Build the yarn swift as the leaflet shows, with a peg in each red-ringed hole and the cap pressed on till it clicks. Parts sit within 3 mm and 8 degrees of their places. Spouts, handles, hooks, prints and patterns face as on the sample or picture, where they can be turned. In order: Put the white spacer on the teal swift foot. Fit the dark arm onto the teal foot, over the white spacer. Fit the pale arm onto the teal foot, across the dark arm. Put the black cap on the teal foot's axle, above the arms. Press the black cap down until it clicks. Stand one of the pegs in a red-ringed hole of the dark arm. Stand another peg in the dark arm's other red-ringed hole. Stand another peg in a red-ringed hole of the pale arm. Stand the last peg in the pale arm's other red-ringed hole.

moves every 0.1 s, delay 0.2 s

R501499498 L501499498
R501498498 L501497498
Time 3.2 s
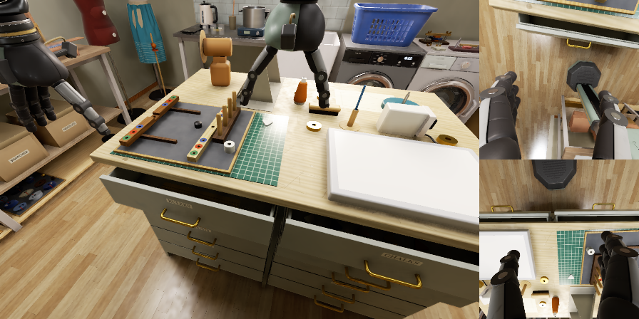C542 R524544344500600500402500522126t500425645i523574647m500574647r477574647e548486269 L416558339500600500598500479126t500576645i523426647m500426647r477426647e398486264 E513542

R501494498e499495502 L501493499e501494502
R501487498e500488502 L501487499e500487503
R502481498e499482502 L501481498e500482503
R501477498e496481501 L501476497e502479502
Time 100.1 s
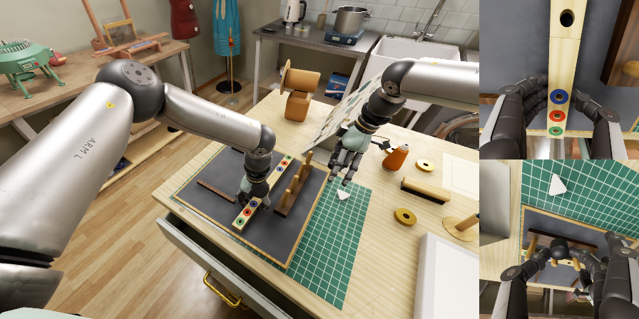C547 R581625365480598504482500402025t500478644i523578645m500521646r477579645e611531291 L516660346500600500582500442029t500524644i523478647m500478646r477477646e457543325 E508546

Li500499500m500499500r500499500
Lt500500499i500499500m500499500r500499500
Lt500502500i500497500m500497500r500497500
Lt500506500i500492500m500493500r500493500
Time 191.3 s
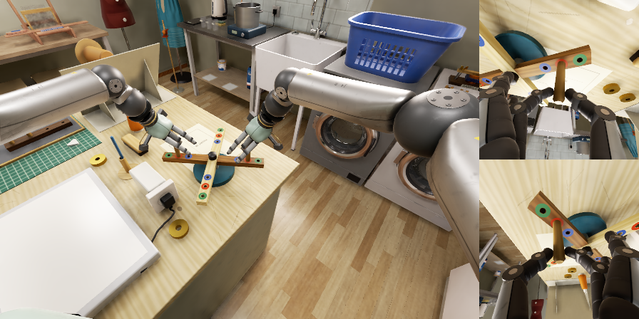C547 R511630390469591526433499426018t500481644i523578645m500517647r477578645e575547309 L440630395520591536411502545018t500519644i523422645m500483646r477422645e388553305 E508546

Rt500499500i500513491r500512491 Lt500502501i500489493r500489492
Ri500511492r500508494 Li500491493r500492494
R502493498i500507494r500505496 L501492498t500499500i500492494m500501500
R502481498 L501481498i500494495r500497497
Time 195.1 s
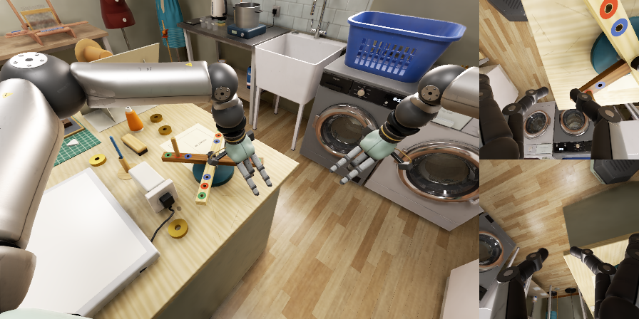C547 R598625362489598518416500446034t500473645i523602629m500525647r477601631e626537280 L506626358517598511446500584034t500527645i523398629m500475647r477397629e425540324 E508546

B480512503
B475515504
R496497496 L496498497 B470517505
B465520505
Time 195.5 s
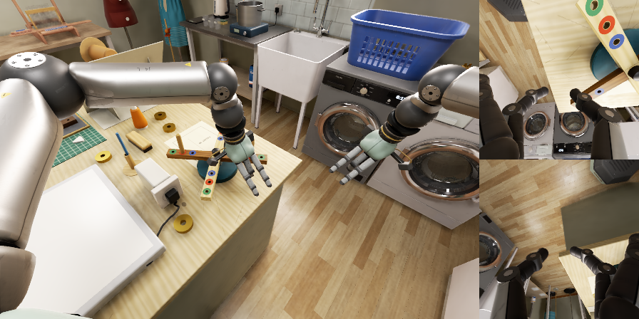C547 R597626362489598518416500446034t500473645i523602629m500525647r477601631e626537279 L506626357517598511446500584034t500527645i523398629m500475647r477397629e425540324 E508546

B461523506
B457526506
B453527507
B450529508
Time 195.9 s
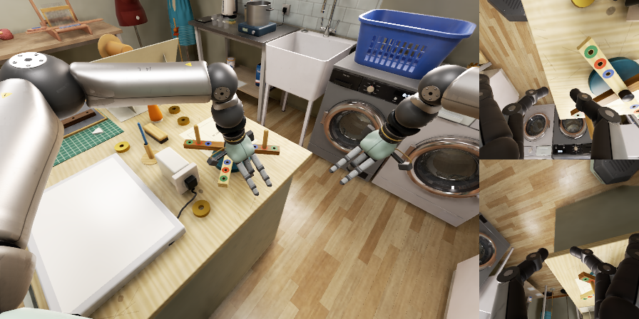C547 R597626362489598518416500446034t500473645i523602629m500525647r477601631e627537281 L506626358517598511446500584034t500527645i523398629m500475647r477397629e427540325 E508546

B446531508
B443533508
B441534509
B440535509
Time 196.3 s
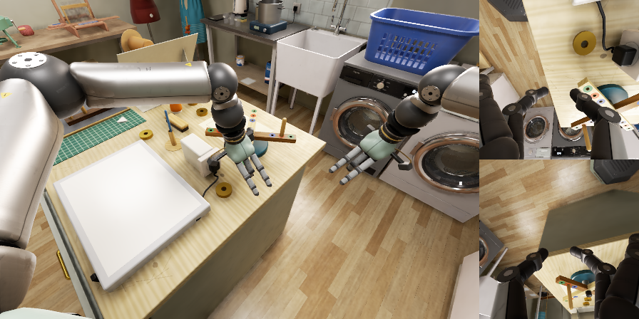C547 R597626362489598518416500446034t500473645i523602629m500525647r477601631e628537281 L506626358517598511446500584034t500527645i523398629m500475647r477397629e427540326 E508546

B438536509
B437537510
B439536510
B439535509
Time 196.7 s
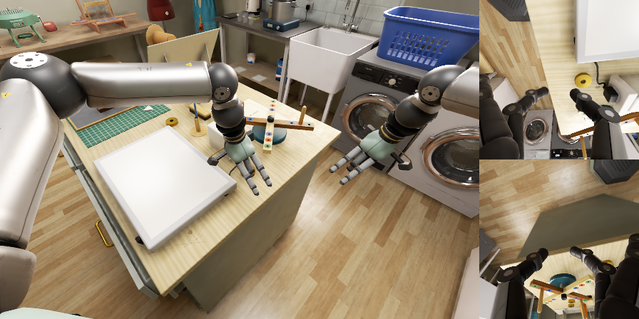C547 R598626362489598518416500446034t500473645i523602629m500525647r477601631e629537282 L506626358517598511446500584034t500527645i523398629m500475647r477397629e428540327 E508546

B439535509
B440534509
B441534509
B445532508
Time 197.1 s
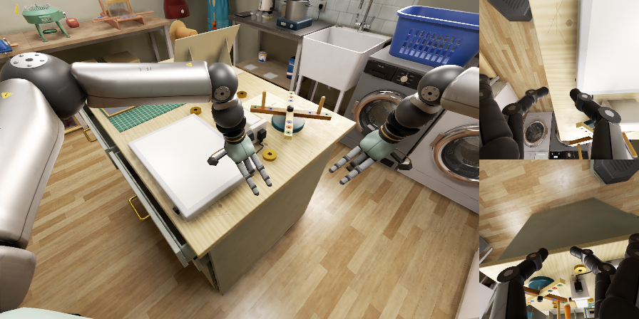C547 R598626362489598518416500446034t500473645i523602629m500525647r477601631e629537282 L506626358517598511446500584034t500527645i523398629m500475647r477397629e428540327 E508546

B449530508
B452528507
B455526507
B459524506
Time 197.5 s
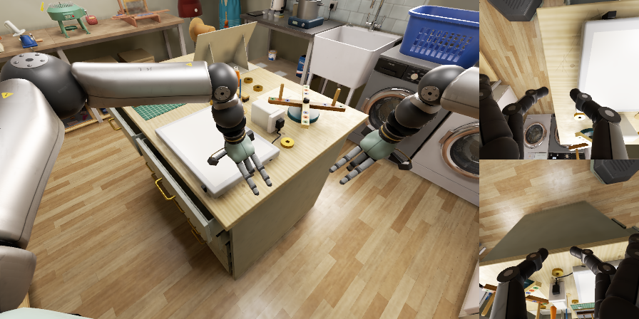C547 R598625363489598518416500446034t500473645i523602629m500525647r477601631e629538283 L506626359517598512446500584034t500527645i523398629m500475647r477397629e428540327 E508546

B463522505
B467519505
B473516504
B479513503
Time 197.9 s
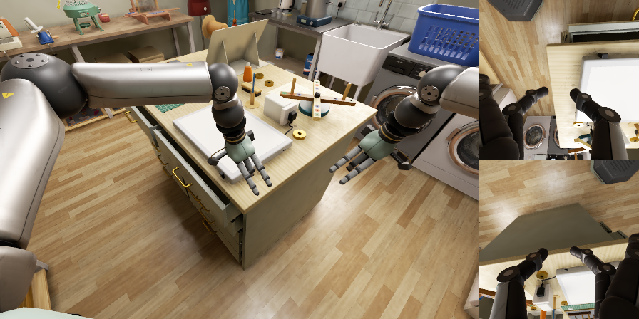C547 R598626363489598518416500446034t500473645i523602629m500525647r477601631e628538282 L506626359517598511446500584034t500527645i523398629m500475647r477397629e427540326 E508546

B484509502
B489506502
hold
hold
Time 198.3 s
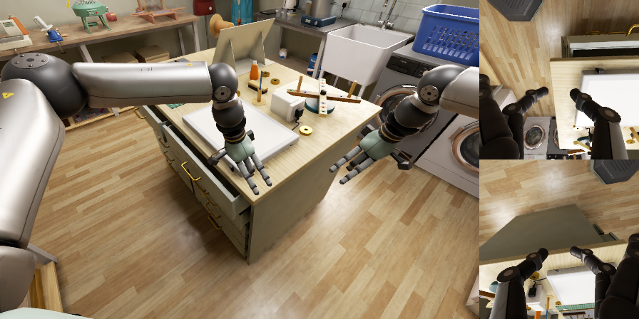C547 R598625363489598518416500446034t500473645i523602629m500525647r477601631e627538281 L507626359517598511446500584034t500527645i523398629m500475647r477397629e427540325 E508546

hold
hold
hold
hold
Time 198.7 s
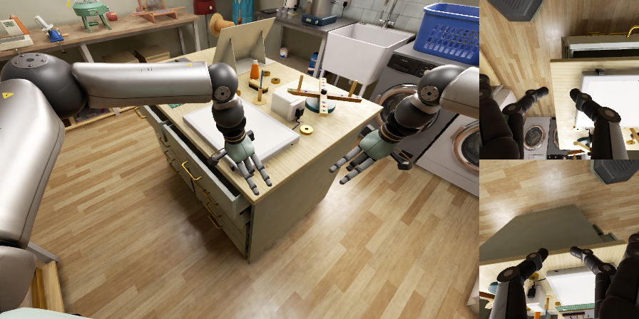C547 R598626362489598518416500446034t500473645i523602629m500525647r477601631e626538280 L506626358517598511446500584034t500527645i523398629m500475647r477397629e425540323 E508546

hold
hold
hold
hold
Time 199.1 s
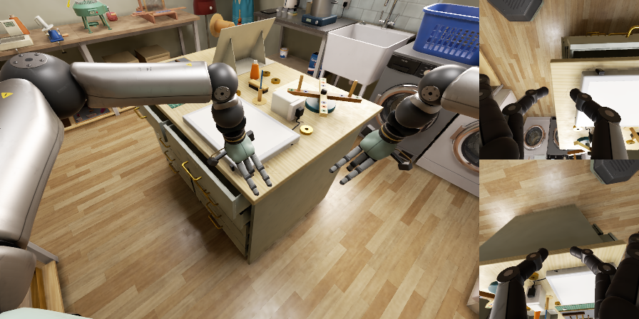C547 R598625362489598518416500446034t500473645i523602629m500525647r477601631e626537280 L506626358517598512446499584034t500527645i523398629m500475647r477397629e425540324 E508546

hold
B501501500
B503503500
B507506500
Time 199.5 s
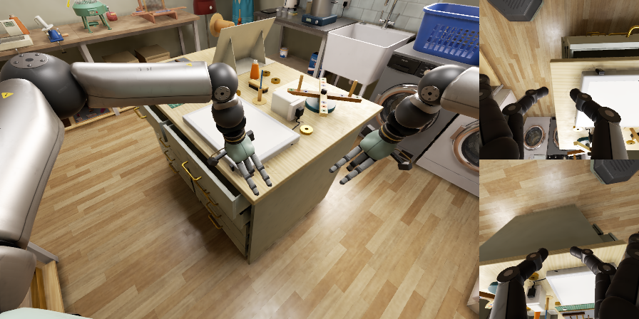C547 R598626362489598518416500446034t500473645i523602629m500525647r477601631e626537280 L506626358517598511446500584034t500527645i523398629m500475647r477397629e425540323 E508546

B510509500
B514513500
B517516500
B520518500
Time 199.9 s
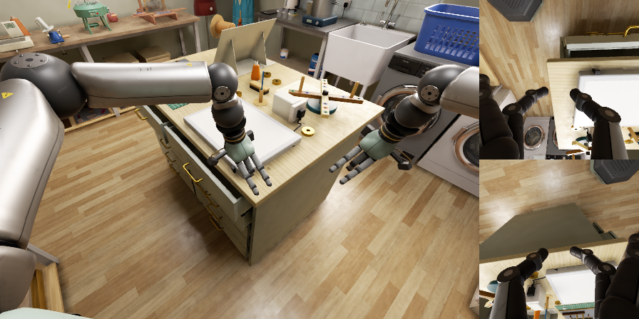C547 R597625363489598518416500446034t500473645i523602629m500525647r477601631e626538280 L506626359517598512446499584034t500527645i523398629m500475647r477397629e425540324 E508546

B523521500
B525523499
B528526499
B531528500
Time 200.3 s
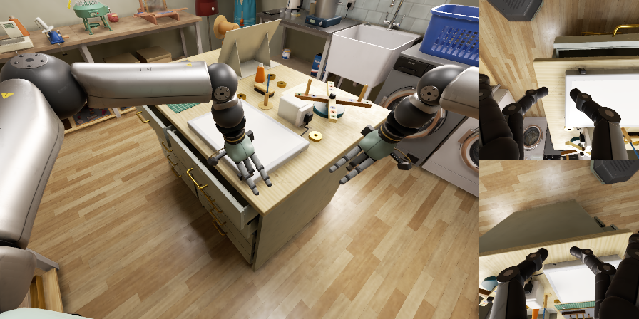C547 R597626363489598518416500446034t500473645i523602629m500525647r477601631e627538279 L506626359517598511446500584034t500527645i523398629m500475647r477397629e426540322 E508546

B534531500
B536533499
B538536499
B540538500
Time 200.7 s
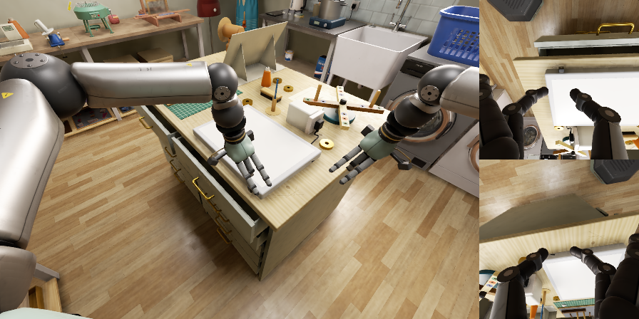C547 R597626363489598518416500446034t500473645i523602629m500525647r477601631e627538278 L506626359517598512446499584034t500527645i523398629m500475647r477397629e426540322 E508546

B543539500
B545541500
B546542499
B548544499
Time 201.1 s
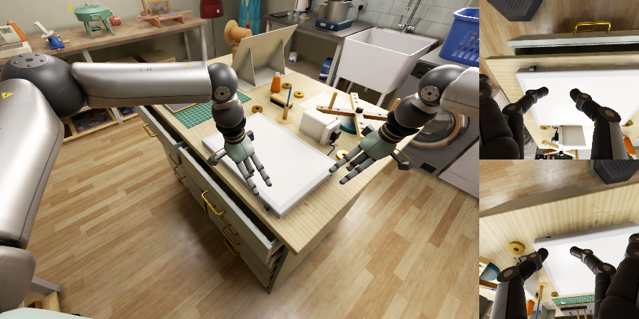C547 R598625363489598518416500446034t500473645i523602629m500525647r477601631e628538278 L506626359517598512446499584034t500527645i523398629m500475647r477397629e427540321 E508546

B550546499
B551548500
B551547500
B552548500
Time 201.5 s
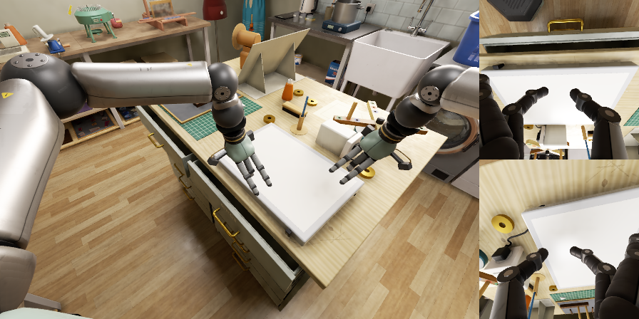C547 R597626363489598518416500446034t500473645i523602629m500525647r477601631e625538280 L506626359517598512446499584034t500527645i523398629m500475647r477397629e425540324 E508546

B553549499
B553549499
B554549499
B554550499
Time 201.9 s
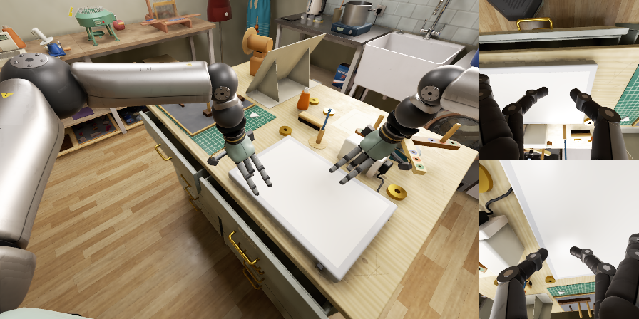C547 R598626362489598518416500446034t500473645i523602629m500525647r477601631e628537277 L506626358517598511446500584034t500527645i523398629m500475647r477397629e428540320 E508546

B554550499
B554550500
B553548500
B552548499
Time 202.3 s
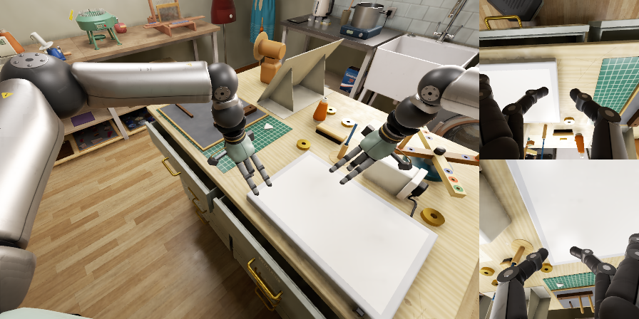C547 R598626362489598518416500446034t500473645i523602629m500525647r477601631e628537276 L506626358517598511446500584034t500527645i523398629m500475647r477397629e428540320 E508546

B552548499
B550547499
B548544500
B548544500
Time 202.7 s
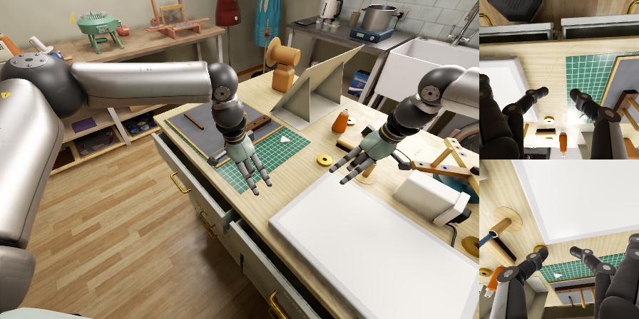C547 R598626362489598518416500446034t500473645i523602629m500525647r477601631e628537277 L506626358517598511446500584034t500527645i523398629m500475647r477397629e427540320 E508546

B546542499
B544541499
B542539500
B540537500
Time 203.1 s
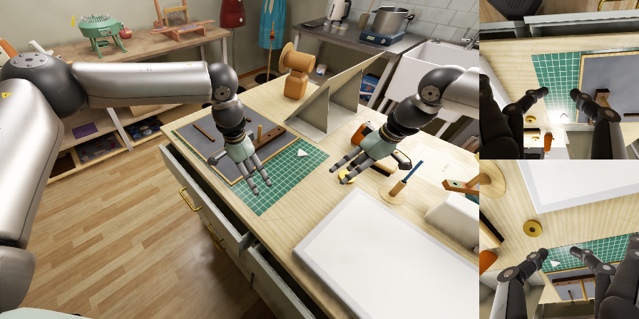C547 R598626362489598518416500446034t500473645i523602629m500525647r477601631e628537277 L506626358517598511446500584034t500527645i523398629m500475647r477397629e427540321 E508546

B538535499
B536533499
B533530500
B530528500
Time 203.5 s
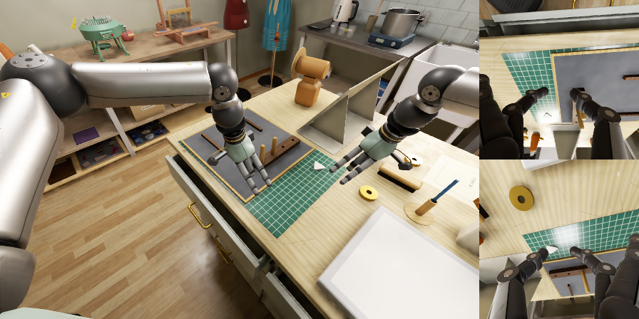C547 R598625362489598518416500446034t500473645i523602629m500525647r477601631e628537277 L506626358517598511446500584034t500527645i523398629m500475647r477397629e427540321 E508546

B527525500
B525522499
B522520500
B518517500
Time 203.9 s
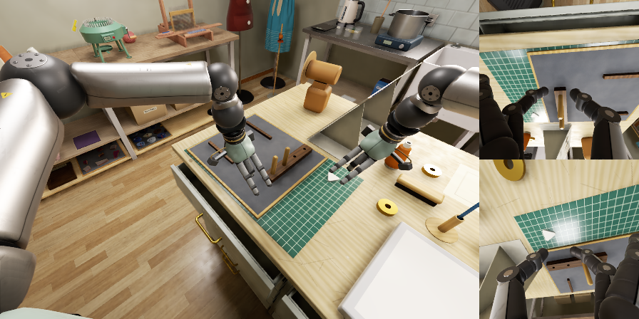C547 R598626362489598518416500446034t500473645i523602629m500525647r477601631e628537277 L506626358517598511446500584034t500527645i523398629m500475647r477397629e427540321 E508546

B516515500
B513512500
B509509500
B506505500
